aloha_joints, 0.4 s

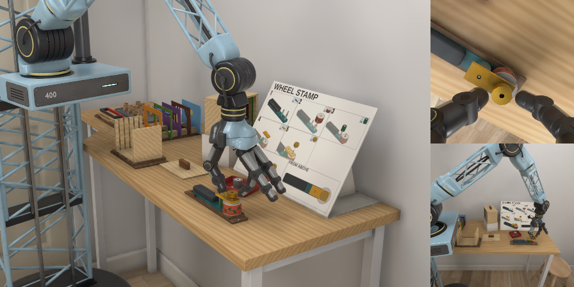R joints -4 47 6 95 -7 38 -4, 763 98 82, 0 0 -100, 95 30 0, 33, tips 0 -29 176, 30 117 164, 0 27 177, -30 120 161. Torso joints 610. Base. Camera 1678 -856 609, -68 67 -30, 70 71 0
[-0.066, 0.825, 0.104, 1.666, -0.129, 0.659, -0.067, 0.21, 0.000, -0.029, 0.176, 0.030, 0.117, 0.164, 0.000, 0.027, 0.177, -0.030, 0.120, 0.161, 0.610, 0.000, 0.000, 0.000]

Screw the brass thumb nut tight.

[0.088, 0.855, 0.322, 1.665, -0.386, 0.689, -0.703, 0.22, 0.000, -0.030, 0.176, 0.030, 0.125, 0.157, 0.000, 0.027, 0.177, -0.030, 0.126, 0.156, 0.611, 0.000, 0.000, 0.000]
